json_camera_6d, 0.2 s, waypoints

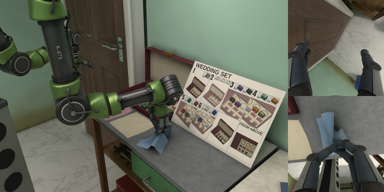R 61 142 1104, 4 88 47, 59 36 -72, 0, tips 0 -4 143, 12 6 145, -12 -2 145. L -340 -115 1524, 27 57 78, -43 79 -43, 126, tips 0 75 145, 12 -74 147, -12 -74 147. Camera 1514, -4 -88 -47
{"right": {"position": [0.061, 0.142, 1.104], "rotation": [0.806, -0.306, 0.506, 0.590, 0.364, -0.721], "gripper": 0.000, "thumb": [0.000, -0.004, 0.143], "index": [0.012, 0.006, 0.145], "middle": [-0.012, -0.002, 0.145]}, "left": {"position": [-0.340, -0.115, 1.524], "rotation": [0.862, 0.212, -0.461, -0.427, 0.794, -0.433], "gripper": 0.126, "thumb": [0.000, 0.075, 0.145], "index": [0.012, -0.074, 0.147], "middle": [-0.012, -0.074, 0.147]}}

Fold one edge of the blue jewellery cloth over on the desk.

{"right": {"position": [0.064, 0.135, 1.096], "rotation": [0.806, -0.304, 0.508, 0.591, 0.363, -0.720], "gripper": 0.000, "thumb": [0.000, 0.017, 0.130], "index": [0.012, -0.011, 0.137], "middle": [-0.012, -0.020, 0.134]}, "left": {"position": [-0.340, -0.115, 1.524], "rotation": [0.862, 0.212, -0.461, -0.427, 0.795, -0.432], "gripper": 0.126, "thumb": [0.000, 0.075, 0.145], "index": [0.012, -0.074, 0.147], "middle": [-0.012, -0.074, 0.147]}}
